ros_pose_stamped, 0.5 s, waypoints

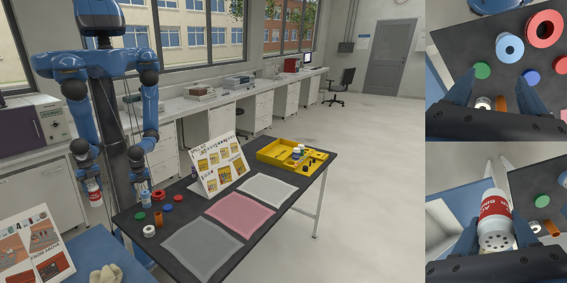R 317 -320 194, 20 -2 -98, 9 100 0, 52. L 404 -125 125, 2 0 -100, 40 92 1, 69. Base. Camera 1375 -630 832, -63 67 -39, 74 67 -3
right_pose: {position: {x: 0.3168, y: -0.3201, z: 0.1944}, orientation: {x: 0.045, y: 0.994, z: -0.005, w: 0.102}}
right_gripper: {position: 0.0518}
left_pose: {position: {x: 0.4035, y: -0.1250, z: 0.1248}, orientation: {x: 0.203, y: 0.979, z: 0.002, w: 0.008}}
left_gripper: {position: 0.0685}
base: {forward: 0.0000, left: 0.0000, turn_left: 0.000}

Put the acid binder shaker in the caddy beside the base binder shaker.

right_pose: {position: {x: 0.3169, y: -0.3201, z: 0.1949}, orientation: {x: 0.045, y: 0.994, z: -0.005, w: 0.102}}
right_gripper: {position: 0.0451}
left_pose: {position: {x: 0.4256, y: -0.1708, z: 0.0791}, orientation: {x: 0.220, y: 0.975, z: -0.001, w: -0.002}}
base: {forward: 0.0000, left: 0.0001, turn_left: 0.000}
